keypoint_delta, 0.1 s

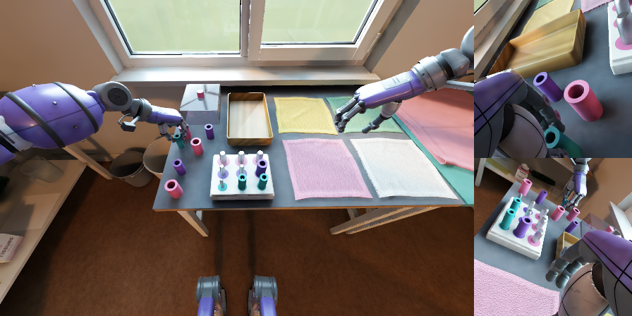R 310 296 305, 0 100 0, -98 0 20, 46, tips 15 17 125, 23 77 126, 6 77 125, -10 40 66. L -217 432 394, 0 100 0, -84 0 -55, 17, tips 15 -29 124, 24 -61 125, 6 -60 125, -10 -42 57. Base. Head 0 55. Camera 494, 0 82 57, 100 0 0

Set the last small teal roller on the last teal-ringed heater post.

R500500500496500501504500499t500500500m500499500r500500500 L500470500513500509488499492t502489498i499505499m500505498r500499499 B500500500 E499500
